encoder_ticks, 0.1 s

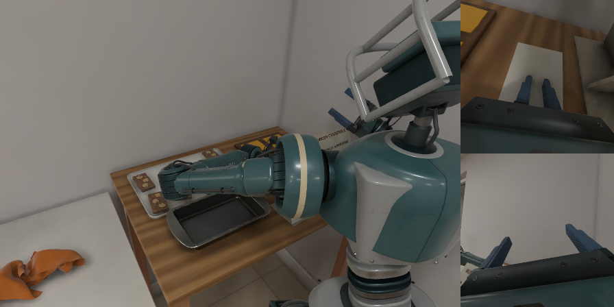R joints 13 -2 -15 130 -110 41 -57, 416 4 322, 45 77 46, 75 -60 28, 110. L joints 42 62 -62 115 -103 35 -17, 457 145 16, 41 -66 -63, -85 -52 -1, 22. Torso joints 382. Base. Camera -475 356 678, 85 0 -53, 1 -100 2
2191,2026,1875,3533,794,2511,1405,110,2523,2756,1344,3361,875,2445,1857,22,382,0,0,2048

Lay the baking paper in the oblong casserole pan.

2193,2026,1875,3530,794,2512,1406,110,2522,2751,1340,3356,865,2451,1865,22,381,0,0,2048
